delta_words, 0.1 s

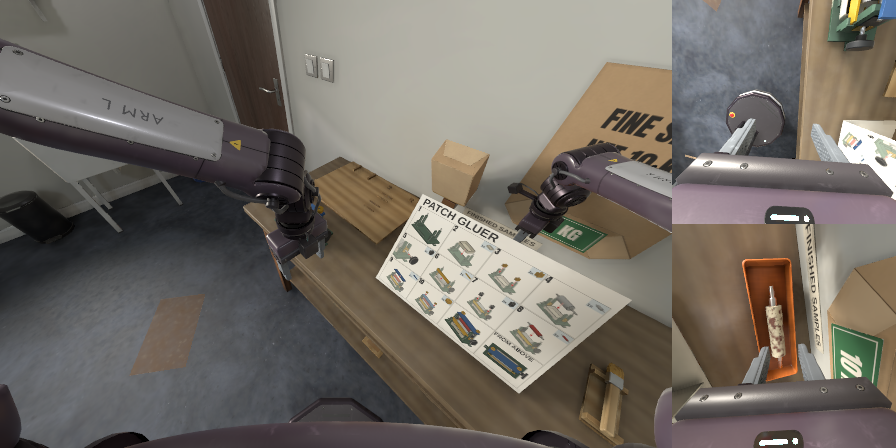R 566 519 445, 21 96 17, 76 -26 60, 40. L -74 432 288, 0 100 1, 77 -1 64, 80. Base. Camera 1450, 0 73 69, 100 0 0

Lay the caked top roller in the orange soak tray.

R up 17 away 1 tipaway 0 open 30 L right 0 B500500500
